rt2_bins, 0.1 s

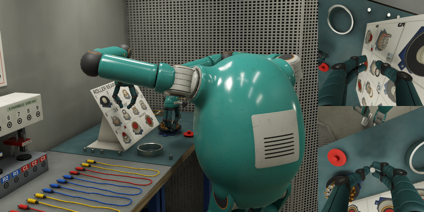R 336 145 73, 0 1 -100, -51 86 1, 3, tips 0 -10 145, 12 10 146, -12 10 147. L 414 341 180, 0 1 -100, 54 84 1, 20, tips 0 19 146, 12 -17 147, -12 -18 147. Base. Camera -1209 794 577, 91 -34 -24, -36 -93 -3

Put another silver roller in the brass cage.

0 146 122 131 127 129 128 255 128 128 128 128 128 128 128 128 128 128 128 128 128 128 128 215 128 128 128 128 128 128 128 128 128 128 128 128
